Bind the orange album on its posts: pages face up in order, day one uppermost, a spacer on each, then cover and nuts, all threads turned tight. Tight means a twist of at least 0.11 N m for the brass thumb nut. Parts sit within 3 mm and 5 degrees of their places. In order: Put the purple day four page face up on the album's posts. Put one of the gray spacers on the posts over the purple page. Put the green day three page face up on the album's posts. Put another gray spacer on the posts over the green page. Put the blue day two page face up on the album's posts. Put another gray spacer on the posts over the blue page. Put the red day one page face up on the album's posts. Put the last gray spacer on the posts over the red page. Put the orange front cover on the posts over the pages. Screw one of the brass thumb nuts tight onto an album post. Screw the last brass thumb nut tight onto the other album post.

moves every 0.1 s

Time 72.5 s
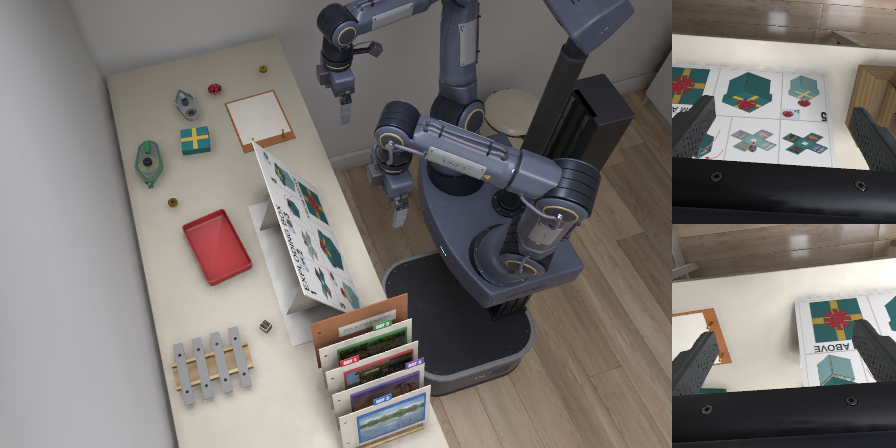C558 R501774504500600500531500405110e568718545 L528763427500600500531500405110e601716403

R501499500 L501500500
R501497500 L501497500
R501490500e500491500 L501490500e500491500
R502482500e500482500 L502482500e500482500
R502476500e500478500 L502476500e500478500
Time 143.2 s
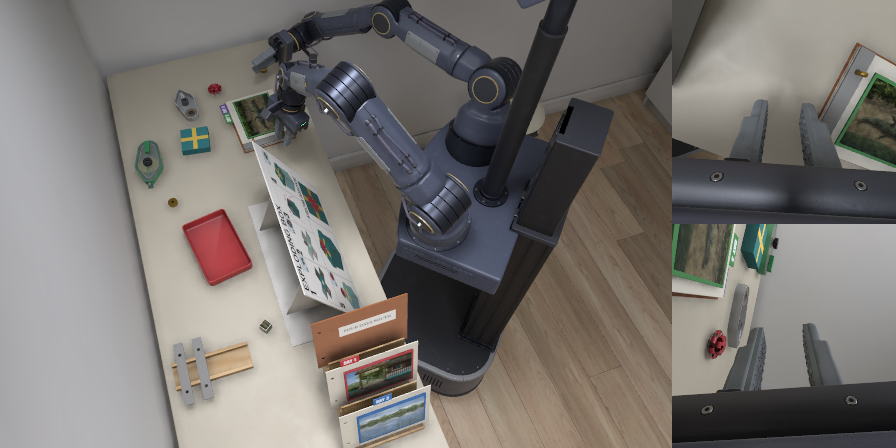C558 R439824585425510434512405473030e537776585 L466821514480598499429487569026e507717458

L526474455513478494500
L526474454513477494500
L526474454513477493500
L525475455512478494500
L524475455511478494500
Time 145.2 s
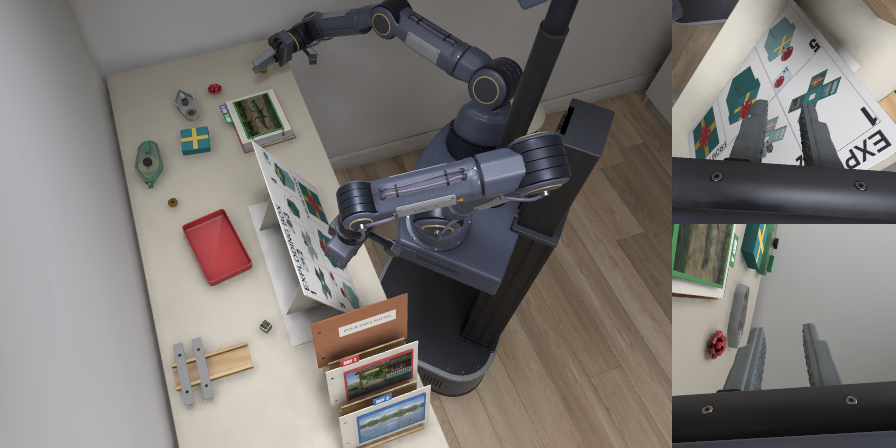C558 R439824585425510434512405472030e537777585 L508781401495599509446504416026e587707410

L516485444497478494500
L517487443497477495500
L517491445497478496500
L518500447495479497500
L518511449492478498500
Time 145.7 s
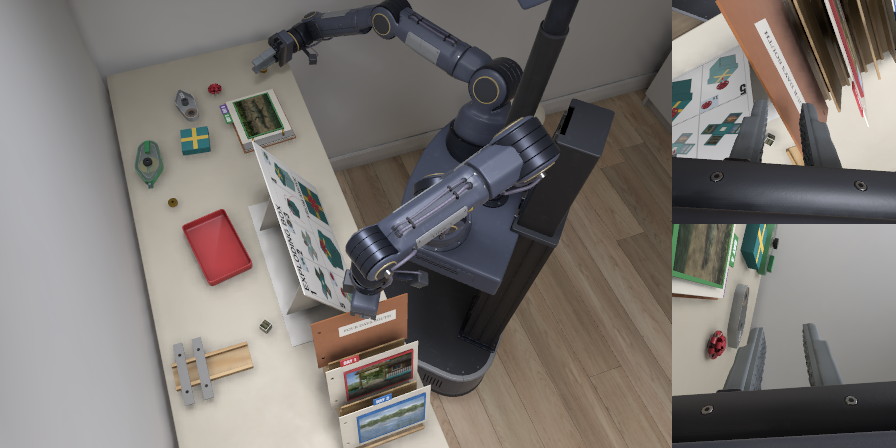C558 R439824585425510434512405472030e537777585 L517776371501600503485503401026e579703414

L519521451489478500500
L519529453487478501500
L519532456486479501500
L517529462487482501500
L514523470490486501500
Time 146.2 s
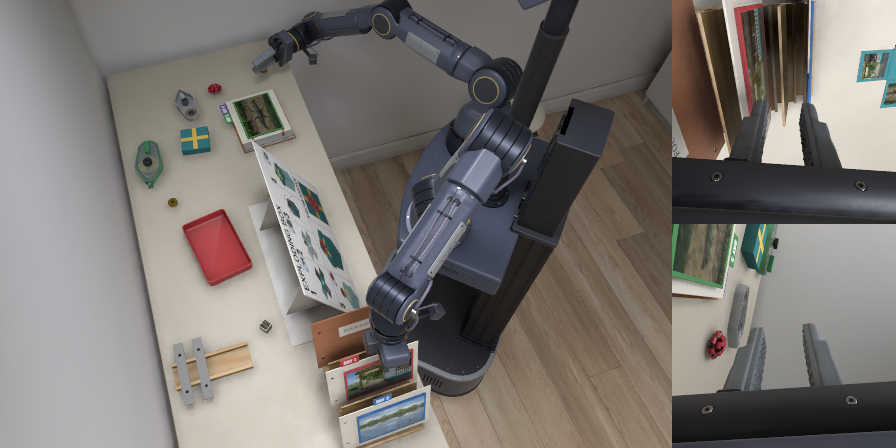C558 R439824585425510434512405472030e537777585 L527791347503598482525482405026e567700415

L509515480493491501500
L505508488496495501500
hold
L501500499499500500500
hold
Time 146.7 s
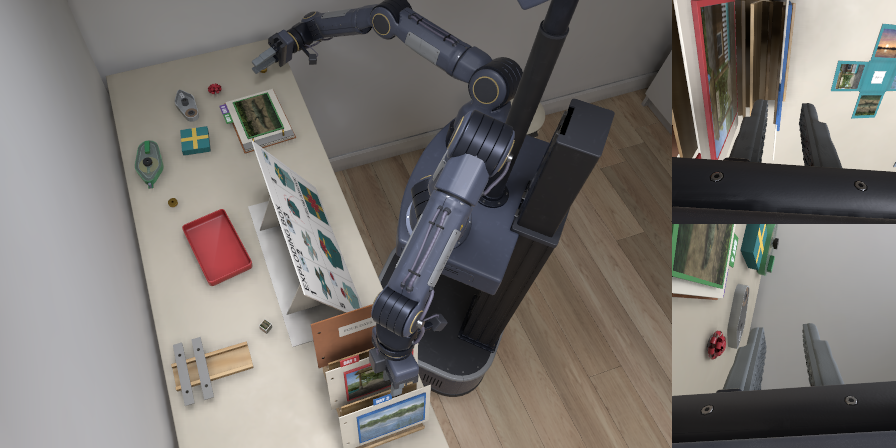C558 R439824585425510434512405472030e537777585 L529795341503597476534476409026e562700414

hold
L501502499500500500492
L502505498
L502511497
L502517496500501500500
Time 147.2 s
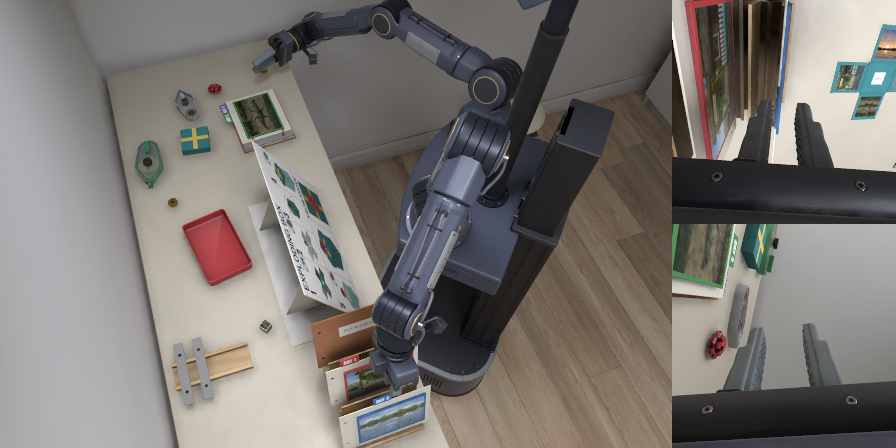C558 R439824585425510434512405472030e537777585 L530798340503597475534476409018e559700414

L502523494
L502526494
L502526493
L503524492
L503521494
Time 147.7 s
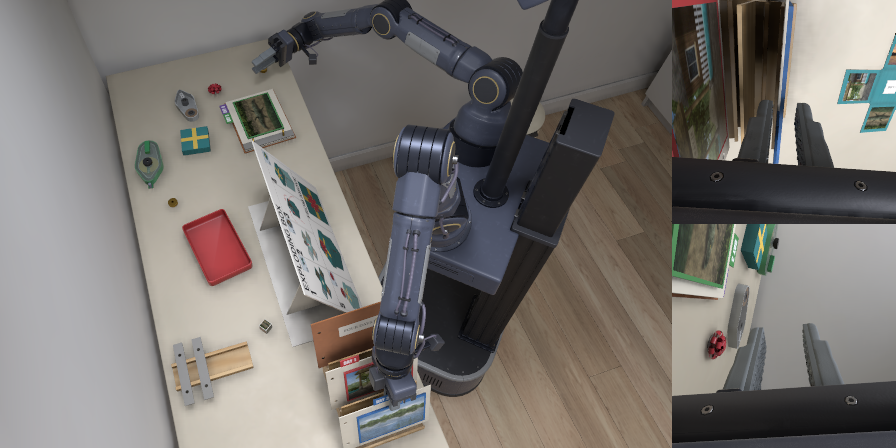C558 R439824585425510434512405472030e537777585 L530812337504597475533476409018e536704411

L502516496
L502509497
L501504499
L501501500
hold
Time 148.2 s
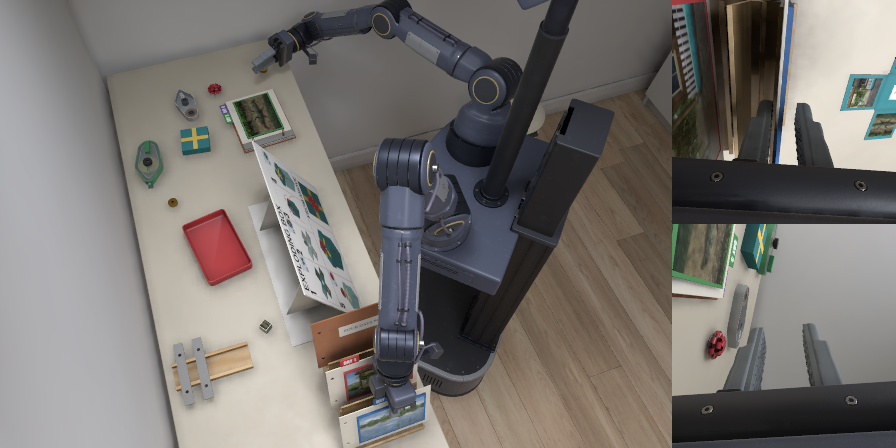C558 R439824585425510434512405472030e537776585 L531817336503597475533476409018e531707408

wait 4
L501500501
hold
hold
hold
L501499500500500500482
hold
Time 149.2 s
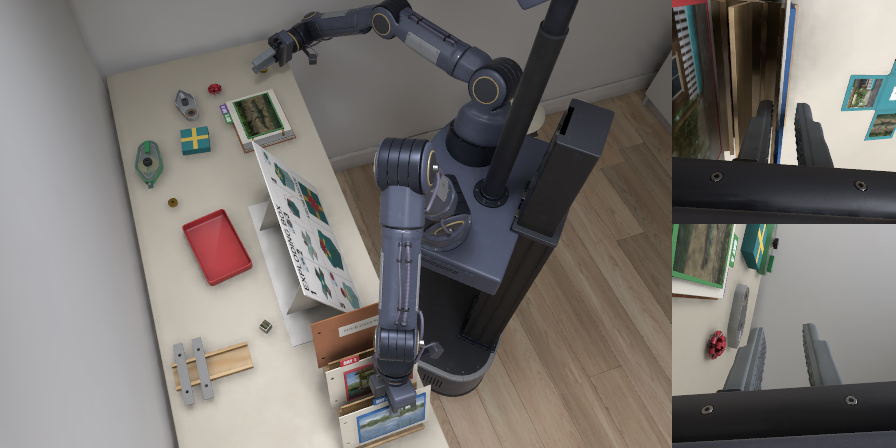C558 R439824585425510434512405472030e537777585 L531817336503597475533476409018e531707408

hold
hold
hold
hold
R502496498500500502500 L501498500
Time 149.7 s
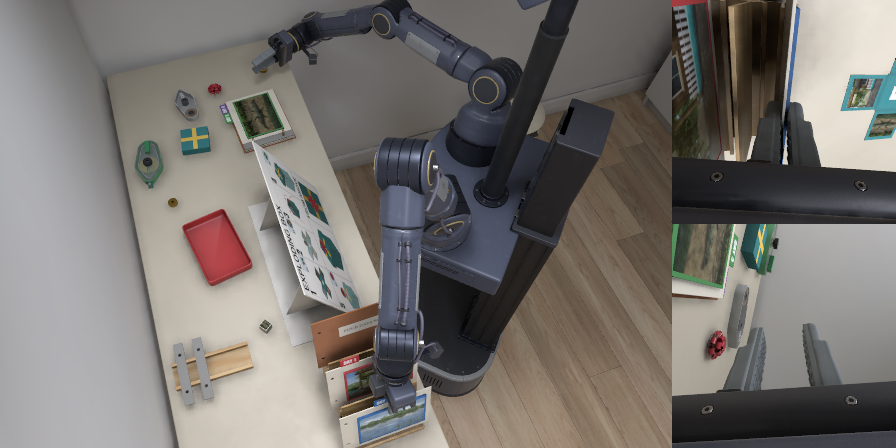C558 R439824585425510434512405472030e537776585 L530817336503597475533476409005e531707408

R504492494501499504500 L501496501
R507485488502498509500e500486498 L499489502
R511478481504497514500 L497482503
R515471475505496518500 L495474504
R517466470506496522500 L493468505
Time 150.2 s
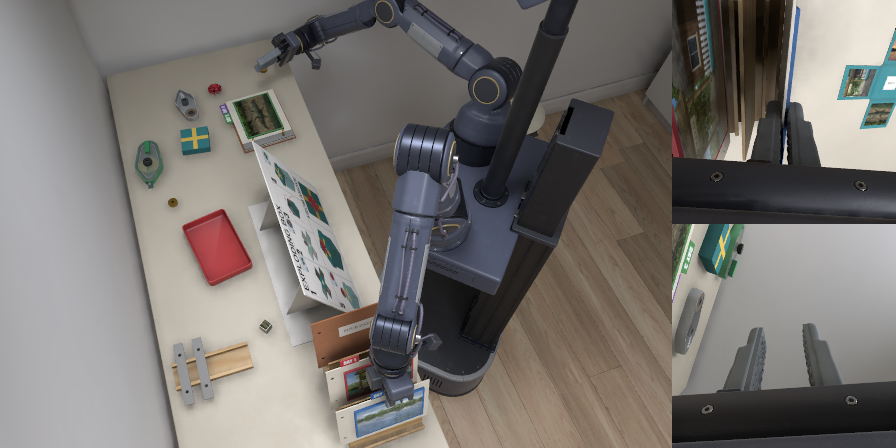C558 R444812575428496431536413468030e539767585 L528807338503597475533476409005e539703411

R519464468506496523500 L492464506
R520462466506495524500 L491461507
R521461465507495525500 L490457508499500503500
R521460464507495526500e503479494 L488454511497500506500
R522459463508494527500 L488453516494500511500
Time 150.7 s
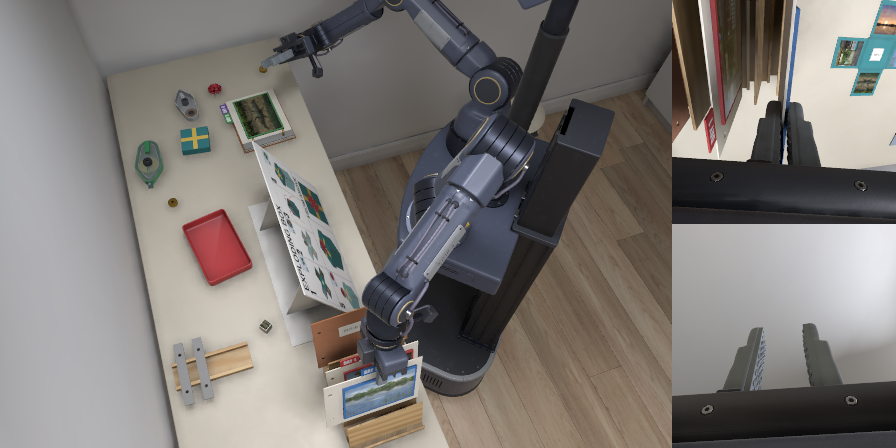C558 R455792556441474423574443463030e542754584 L522784342497596472535475410005e570701413

R523458461508494528500 L486451521490500516500
R524459461507494528500 L486450524488501520500
R524460462507494528500 L485450526487501522500
R524460462508495528500 L484450527487501522500
R525460462508495528500 L484449527487501523500
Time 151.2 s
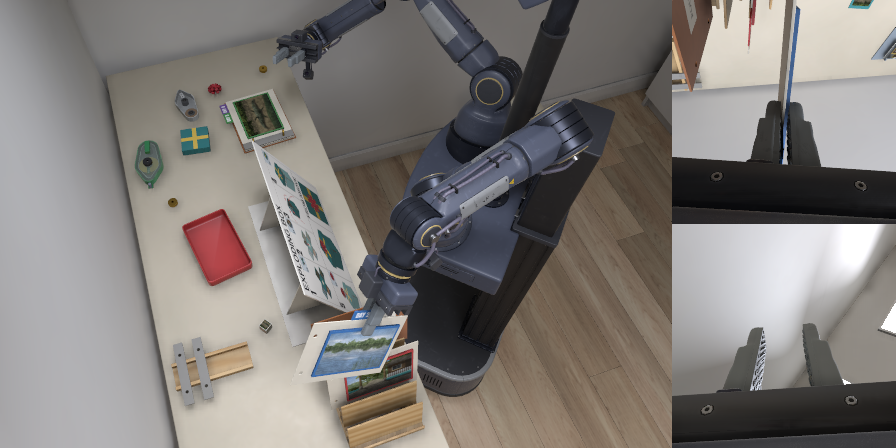C558 R468769535467461414594495467030e545742579 L513757356463579450545469417005e599707427

R524461462507494527500e503478484 L485453529491502521500
R524461461508494528500 L485458534497502517500
R523464463507495526500 L483467539506501512500
R521466466506495524500 L482475545516501507500
R518473472506496520500 L481481550523502503500
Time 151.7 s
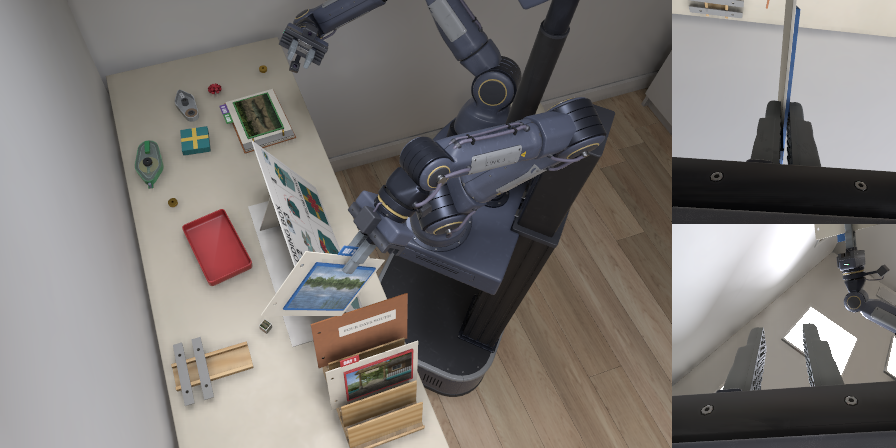C558 R480750515496464407587544479030e548730571 L504738378444571457550488415005e608712434

R513480480504497515500 L480485554527503500500
R508488489502498509500 L480487557530503499500
R504495496 L480489557530503498500
R502498499500500501500 L481492559531502496500
L483497558530499493500
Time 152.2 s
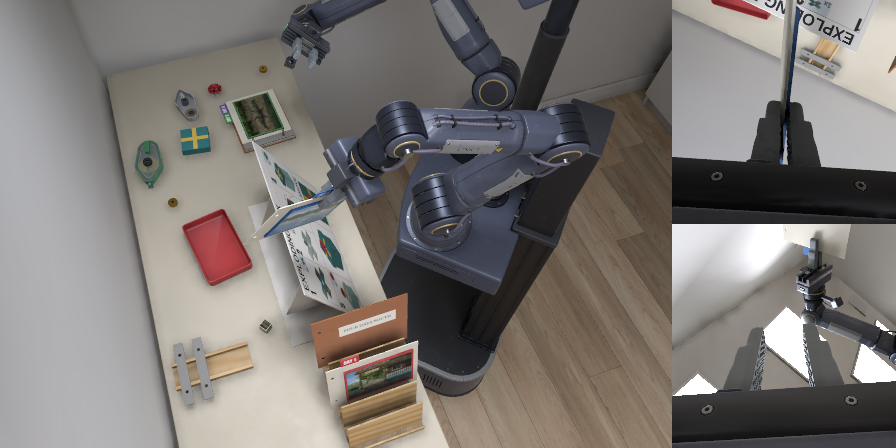C558 R482746511502466406582554482030e549727569 L493732409447585502549532419005e598707426

L485502559531498489500
L486506560531497487500
L486508560531496485500
L486508560530496485500
L487508559530496485500
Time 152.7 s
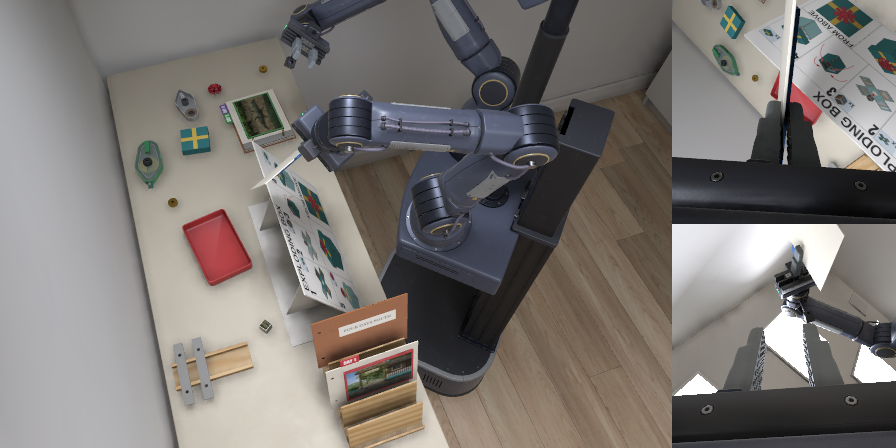C558 R482746511501466406582554482030e549727569 L485735441467582546565555448005e583702420

L487507559530496485500
L487505556529495486500
L488504549526496487500
L491503536520497490500
L494502524513498494500
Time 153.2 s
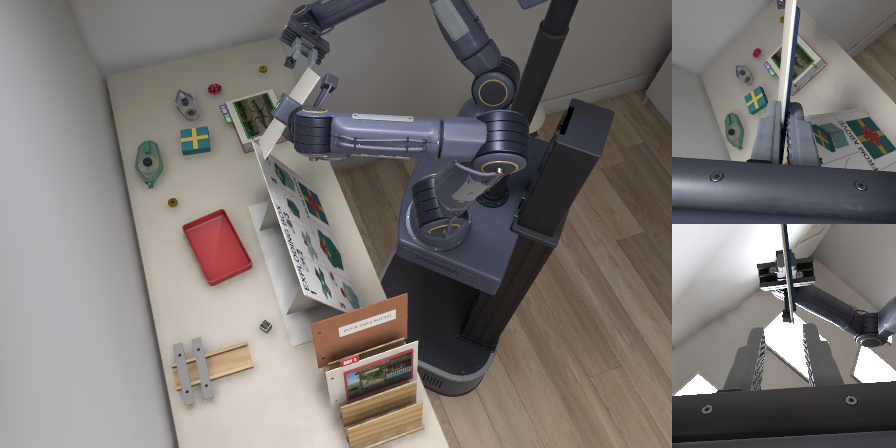C558 R482746511501466406582554482030e549727569 L479738467479561577581555479005e570700415

L497500513508499497500
hold
hold
hold
R501498497 L501500500
R501496494
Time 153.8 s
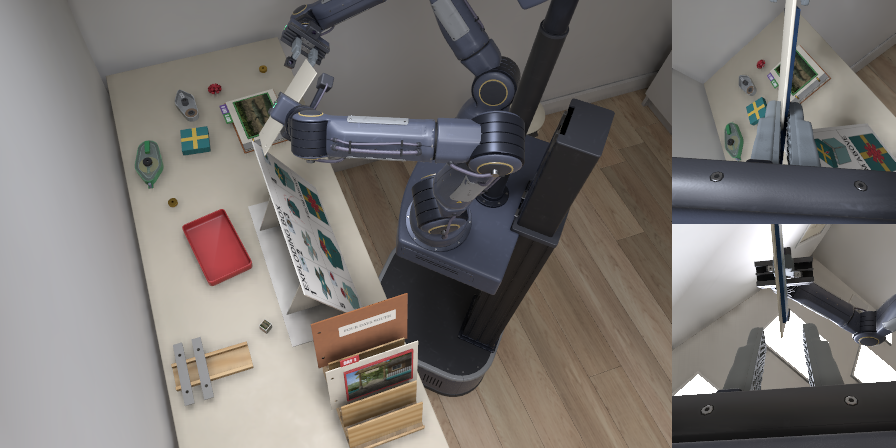C558 R482746510502466406582554482030e549727568 L478738469480557579582554482005e568700415

R501494488501500500500
R500493482
R501491476
R501490473
R502490475
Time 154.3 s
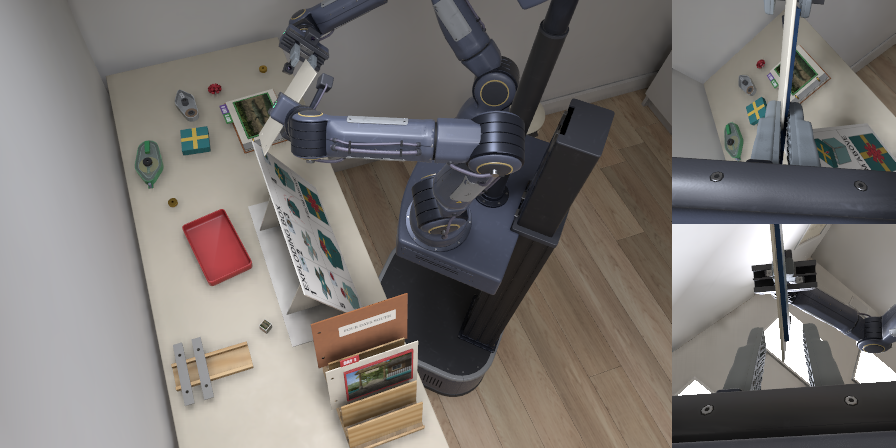C558 R482742500502467406582554482030e550724565 L478738469480557579582554482005e568700415

R502492480e498495489
R502495488
R502497494
R502498498
hold
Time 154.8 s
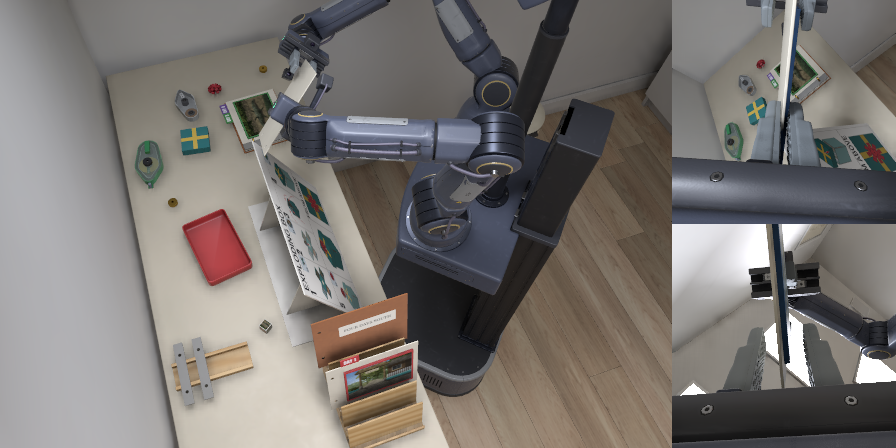C558 R482739493501467406582554482030e550722561 L478738469480557579582554482005e568700415

hold
hold
R501499500500499500470
hold
hold
hold
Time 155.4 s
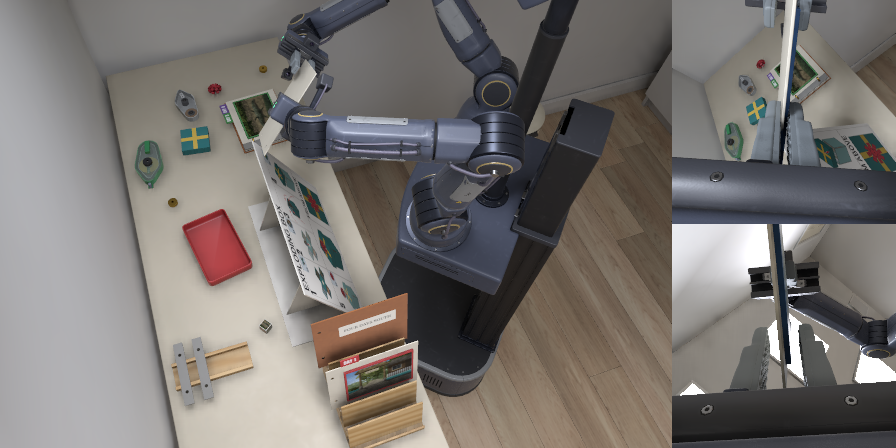C558 R482739493502467406582554483016e549722561 L478738469480557579582554482005e568700415

hold
hold
L502499500500500500500
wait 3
L502500500500500500529
hold
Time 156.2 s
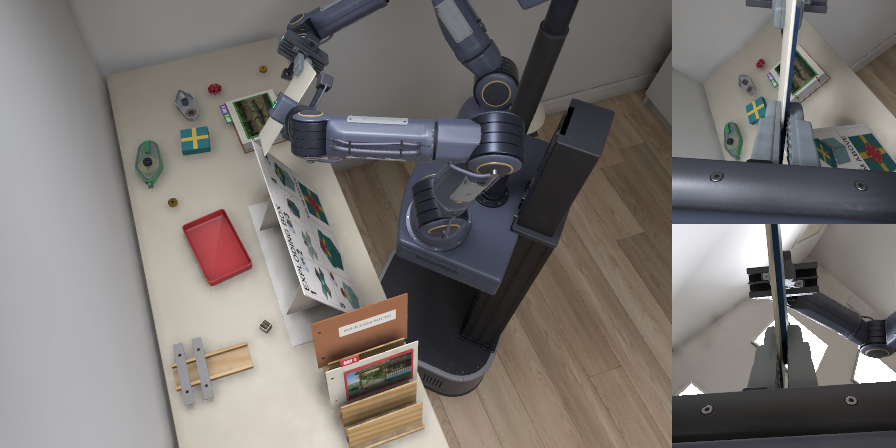C558 R482739493503467406582554484005e549723561 L478738469480557579582554482005e568700415

hold
hold
hold
L501499500
L502497498
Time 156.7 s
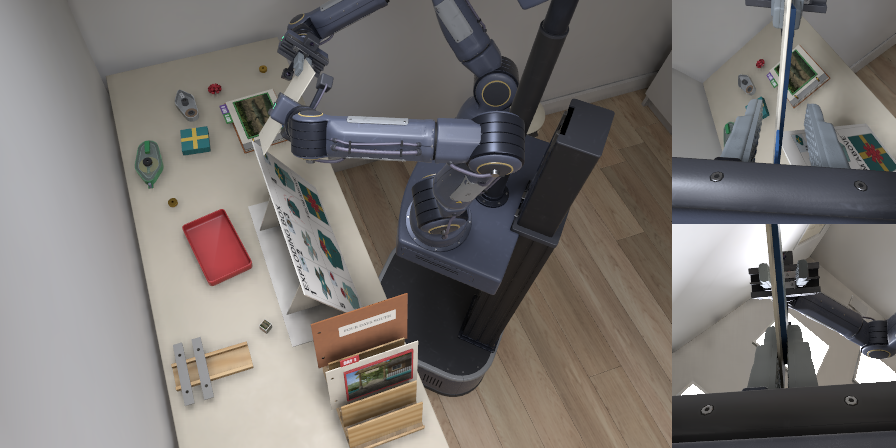C558 R482739493502467406582554483005e549722561 L478738469480558579582554482034e568700415

L503495495
L504491488500500501500
L506485479
L505487472499502503500
R502500501 L500495468497505506500
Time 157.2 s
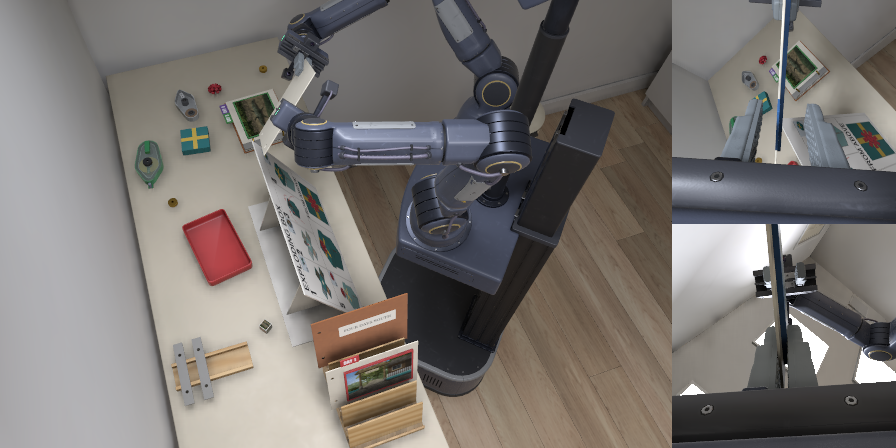C558 R482739493502467406582554483005e549722561 L480733458479558579580557480034e570700416

R500503505498501498500 L492509466495509510500
R497508512496501494500 L485524467494512514500
R494514523493501489500 L480535467493515517500
R492521534490501483500 L478540468491516519500
R490527542488502479500 L476543467490517521500
